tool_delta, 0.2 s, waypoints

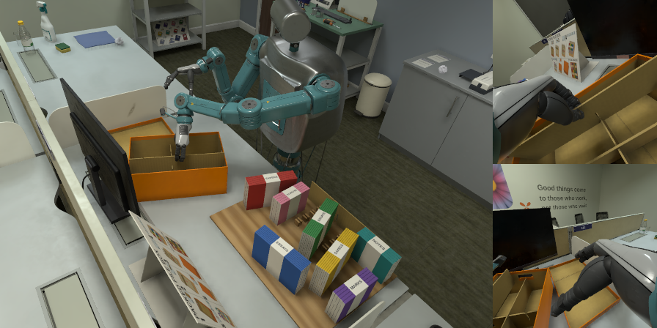R -243 800 1410, -27 70 -66, -96 -12 26, 96, tips 15 -12 123, 21 106 124, 4 106 125. L -210 940 1117, -15 98 -11, -24 7 97, 0, tips 15 -41 124, 21 -54 126, 5 -55 125. Base. Camera 1862, 4 65 76, 100 -7 0

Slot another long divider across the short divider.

R499500500500500501500t500500500i500500500m500500500 L499501508500500500501t502487495i499511496m499503499 B500500500
